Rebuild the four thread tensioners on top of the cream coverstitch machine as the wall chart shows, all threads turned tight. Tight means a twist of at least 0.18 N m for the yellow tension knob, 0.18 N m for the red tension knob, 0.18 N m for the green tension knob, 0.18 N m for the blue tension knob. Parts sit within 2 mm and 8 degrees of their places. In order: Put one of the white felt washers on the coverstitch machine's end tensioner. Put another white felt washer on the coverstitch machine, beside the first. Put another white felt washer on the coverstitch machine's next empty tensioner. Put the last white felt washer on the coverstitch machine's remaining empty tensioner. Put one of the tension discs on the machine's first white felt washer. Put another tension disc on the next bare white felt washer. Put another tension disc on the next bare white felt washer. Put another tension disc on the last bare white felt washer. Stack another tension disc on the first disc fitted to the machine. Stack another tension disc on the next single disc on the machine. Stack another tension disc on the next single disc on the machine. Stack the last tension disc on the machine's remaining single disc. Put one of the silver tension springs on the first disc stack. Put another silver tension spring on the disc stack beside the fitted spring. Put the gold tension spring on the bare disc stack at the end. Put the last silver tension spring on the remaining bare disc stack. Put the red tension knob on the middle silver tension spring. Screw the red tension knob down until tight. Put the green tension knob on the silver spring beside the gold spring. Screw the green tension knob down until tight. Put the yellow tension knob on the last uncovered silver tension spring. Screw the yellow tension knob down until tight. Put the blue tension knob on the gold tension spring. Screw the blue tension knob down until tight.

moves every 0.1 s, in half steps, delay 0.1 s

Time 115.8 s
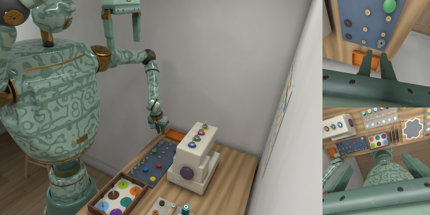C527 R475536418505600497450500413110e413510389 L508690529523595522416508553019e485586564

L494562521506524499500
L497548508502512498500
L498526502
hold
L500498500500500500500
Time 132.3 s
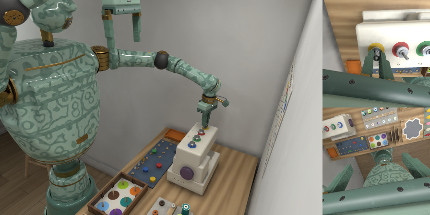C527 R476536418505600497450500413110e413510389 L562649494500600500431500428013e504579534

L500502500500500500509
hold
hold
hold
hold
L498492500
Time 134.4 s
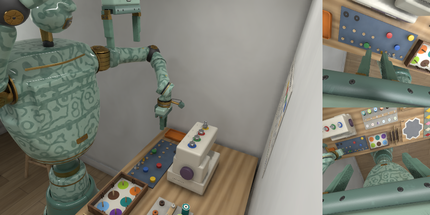C527 R475536418505600497450500413110e413510389 L507659494501600500463501407022e490578559

L423574466500482502500
L427576463498482500500e527538450
L430578459498480500500
L432578459500480500500
L434578459500482500500
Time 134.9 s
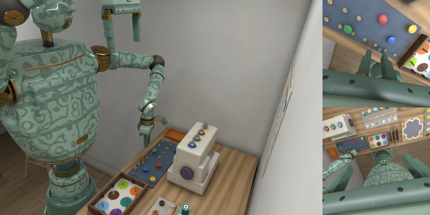C527 R475536418505600497450500413110e413510389 L488679484500600500479500402022e497588547

L440580462498482500500
L449578467498482502500
L468570479498488502500
L485556488500494500500
L496532498
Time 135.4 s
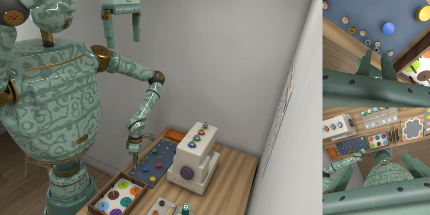C527 R475536418505600497450500413110e413510390 L476699476500600500493500400022e498605533

hold
L500498500498500500500
L500498500
hold
L500502500
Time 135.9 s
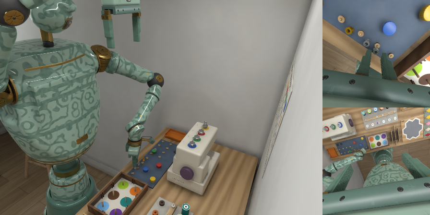C527 R475536418505600497450500413110e413510389 L475702475500600500493500400022e497607532

L496512500
L494524501
L496530502
L498528500e497512488
L500520500
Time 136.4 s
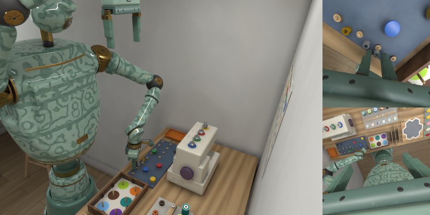C527 R475536418505600497450500413110e413510389 L475707476500600500493500400022e496610530

L500514500
L498508500
hold
hold
hold
L498502500
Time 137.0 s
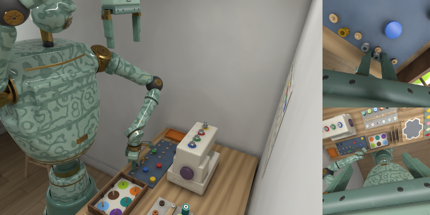C527 R475536418505600497450500413110e413510389 L475709476500600500493500400022e496611529

L498500500500500500487
hold
hold
L500498500
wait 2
L500494500
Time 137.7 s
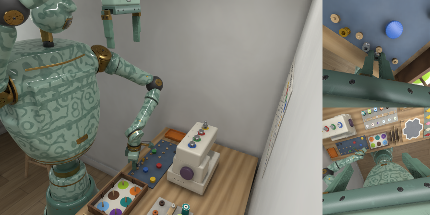C527 R475536418505600497450500413110e413510389 L475709476500600500493500400012e496611529

L504468502
L511438507
L527418515500502500500
L540410522500504500500
L550408525500504500500
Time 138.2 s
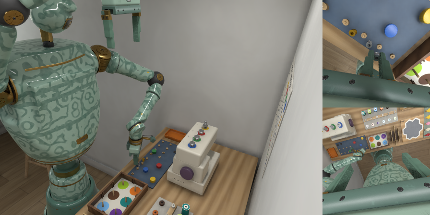C527 R475536418505600497450500413110e413510389 L477698477501600500493500400012e497604534

L554408526502504500500e503428549
L556410526502506500500e497430546
L558410526502506500500
L560412524500506500500
L564412523
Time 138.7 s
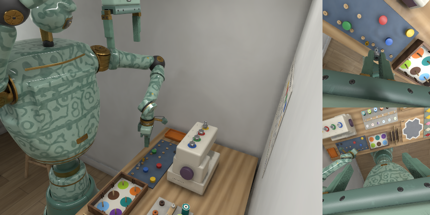C527 R476536417505600497450500413110e413510389 L491674483501600500488500401012e497587547

L568416519502504500500
L575420516502506500500
L579424510502506500500
L582430508500506500500
L586432505
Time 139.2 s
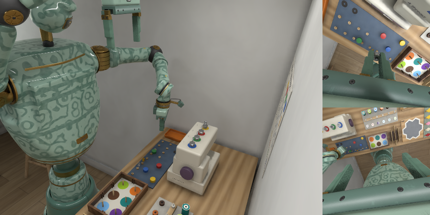C527 R475536418505600497450500413110e413510389 L510653488500600500484500401012e494576555

L588438501500504498500
L593444495502506498500
L596452490
L599462480500504498500
L599476474500506498500
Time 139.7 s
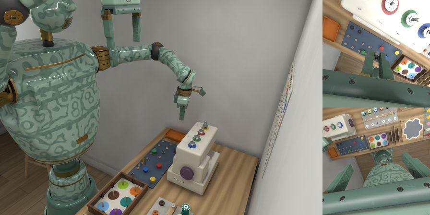C527 R475536418505600497450500413110e413510389 L534637488500600500479500402012e498571549

L589500471
L573522473500502498500e525508434
L544536480
L519536492
L504524500
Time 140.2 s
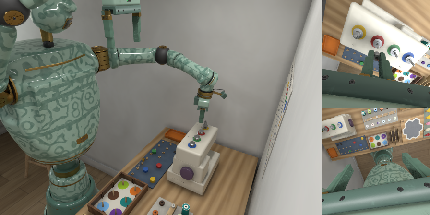C527 R476536417505600497450500413110e413510389 L555639481499600500476500403012e505573531

L500508500
hold
hold
hold
hold
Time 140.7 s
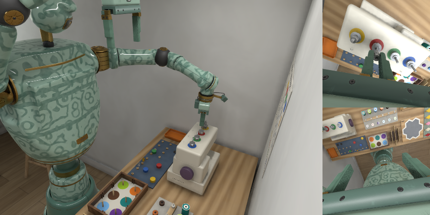C527 R476536418505600497450500413110e413510389 L555641481500600500476500403012e505574531

L498502500
L500504500
L500506500
L500508500
L498510500
L498510500
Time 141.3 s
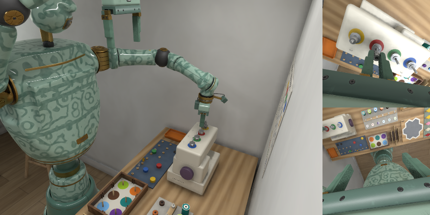C527 R476536418505600497450500413110e413510389 L555643481500600500476500403012e505575531

L498506500
L500502500
hold
hold
L498512500
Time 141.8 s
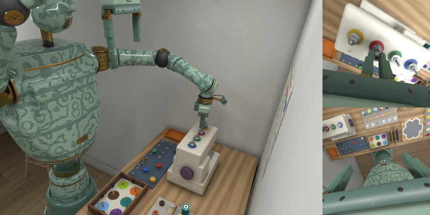C527 R476536418505600497450500413110e413510389 L555644481500600500476500403012e505575531

L498522500
L500522500
L500514500
L500506500
L498502502500500500510
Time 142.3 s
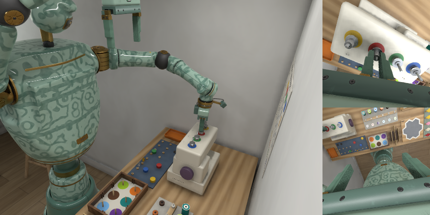C527 R476536418505600497450500413110e413510389 L555649481500600500476500403012e505577530

hold
hold
L500500500
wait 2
L500492500
L500464500500502500500
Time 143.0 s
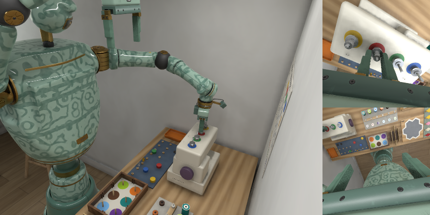C527 R476536418505600497450500413110e413510389 L555649481500600500476500403022e505578530

L496436502500508500500
L477426510500520500500
L456438520500530500500
L437468530500536500500
L422496534500538500500
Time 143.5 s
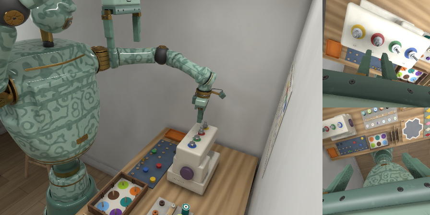C527 R476536417505600497450500413110e413510389 L551636483500600500464500407022e503572536

L414518534500538500500
L415530528500538502500
L419540522502538502500
L422548518502538502500
L424554514500538502500
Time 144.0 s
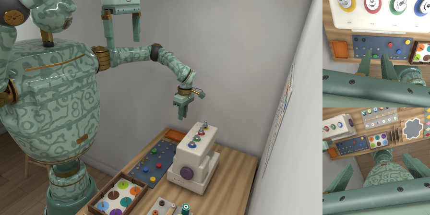C527 R475536418505600497450500413110e413510389 L530640491501600500435500424022e495574553

L427558511500538500500
L429562509500538500500e486512517
L433562507500536502500
L437564504500536502500
L440568502500538500500
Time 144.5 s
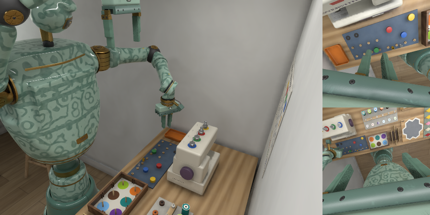C527 R475536418505600497450500413110e413510389 L512655493500600500413500451022e491578559

L444570498498538500500
L446572497498536500500
L448574495500536500500
L450576495500536500500
L452576493500536500500
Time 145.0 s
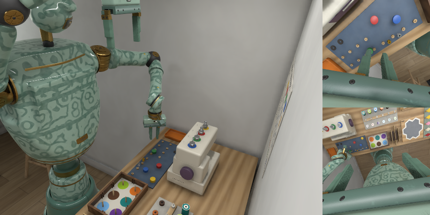C527 R475536418505600497450500413110e413510389 L497675493500600500401500484022e491586556

L455576491500536500500
L461574492498538500500
L470570495498536500500e507536469
L482562496500524500500
L492550497500514500500
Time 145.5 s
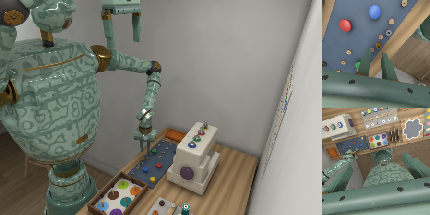C527 R475536418505600497450500413110e413510389 L486695491500600500402500518022e493597549

L496528500
hold
hold
hold
hold
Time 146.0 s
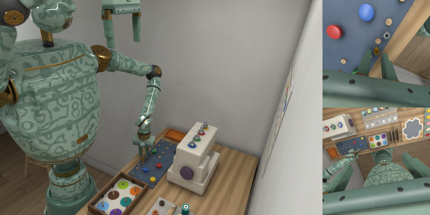C527 R475536418505600497450500413110e413510389 L485702491500600500403500524022e494601546

hold
L498512502
L498526502
L498532500
L500528500
L500522500
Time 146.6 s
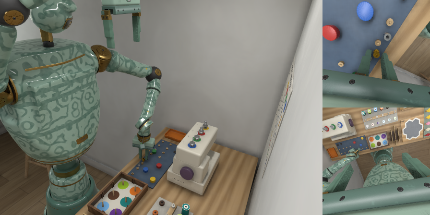C527 R475536418505600497450500413110e413510389 L485706491500600500403500524022e493603544

L498514500
L498506500
hold
L498504500500500500500
hold
hold
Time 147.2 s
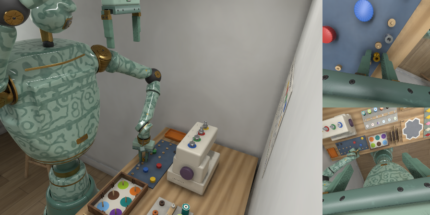C527 R475536418505600497450500413110e413510389 L485709491500600500403500524023e493605543

L500502500
L500500500500500500487
hold
hold
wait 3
L500494500
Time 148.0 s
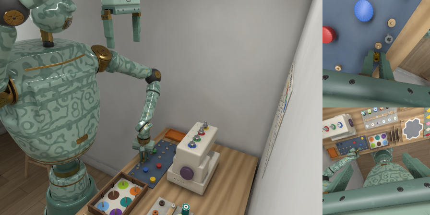C527 R475536418505600497450500413110e413510389 L485709491500600500403500524013e493605543

L502466498
L506434497500498500500
L513412489500486500500
L522402484500474500500
L528398479500468502500
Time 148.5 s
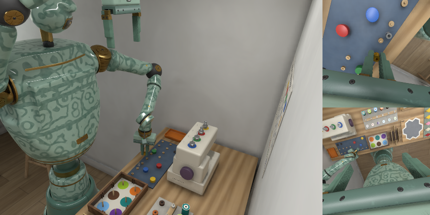C527 R475536418505600497450500413110e413510389 L487695490501600500402501517013e494599547

L532396477500466502500
L535398475502466500500e512452501
L537400474502466500500e515450495
L541402472500466500500
L547404469500466502500
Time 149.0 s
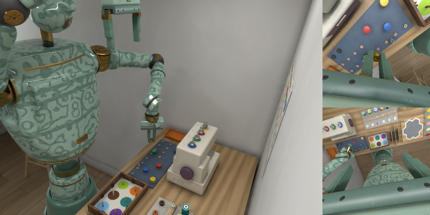C527 R475536418505600497450500413110e413510389 L496668483501600500401501487013e496586550

L554408465500466502500
L560412462502466500500
L565420458502468500500
L569426455500468500500
L573436453500468500500
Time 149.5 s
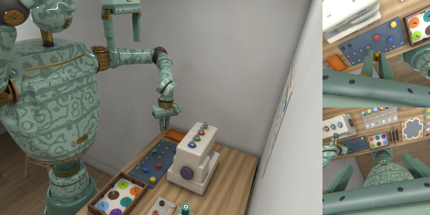C527 R475536418505600497450500413110e413510389 L512646473500600500409500458013e500576544

L577444452500468498500
L586458448500466498500
L588472449500468498500
L581498454500474498500
L568520459498480498500
